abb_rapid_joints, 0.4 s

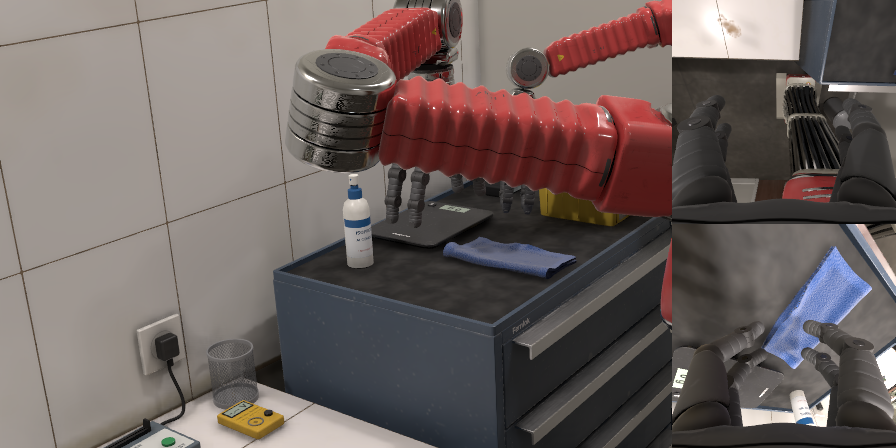R joints 105 48 -116 90 -70 68 90, 541 -264 86, -1 22 -98, -57 80 18, 43, tips 18 -29 147, 18 29 147, -18 29 147, -18 -29 147. L joints 109 45 -89 119 -73 96 -15, 398 165 234, 0 0 -100, 0 -100 0, 126, tips 18 74 147, 18 -74 147, -18 -74 147, -18 74 147. Torso joints 540. Camera -348 1178 629, 64 -70 -32, -75 -65 -8
T_ROB_R: MoveAbsJ [104.9,48.4,-115.6,90.3,-69.8,67.9,90.1], vmax, fine, tool0;
T_ROB_R: g_MoveTo 42.6;
T_ROB_R: Set_thumb [18.3,-29.3,146.9];
T_ROB_R: Set_index [18.4,29.3,146.8];
T_ROB_R: Set_middle [-18.4,28.9,146.8];
T_ROB_R: Set_ring [-18.4,-29.4,146.8];
T_ROB_L: MoveAbsJ [108.5,44.9,-89.0,118.8,-72.6,95.6,-15.1], vmax, fine, tool0;
T_ROB_L: g_MoveTo 126.1;
T_ROB_L: Set_thumb [18.4,74.0,146.6];
T_ROB_L: Set_index [18.4,-74.1,146.5];
T_ROB_L: Set_middle [-18.4,-74.1,146.5];
T_ROB_L: Set_ring [-18.4,74.1,146.5];
Set_torso [539.7];

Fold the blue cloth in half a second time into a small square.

T_ROB_R: MoveAbsJ [105.2,43.6,-113.9,88.6,-74.3,72.6,69.0], vmax, fine, tool0;
T_ROB_R: g_MoveTo 42.7;
T_ROB_R: Set_thumb [18.2,-29.5,147.1];
T_ROB_R: Set_index [18.4,29.2,146.8];
T_ROB_R: Set_middle [-18.4,28.7,146.9];
T_ROB_R: Set_ring [-18.4,-29.8,147.2];
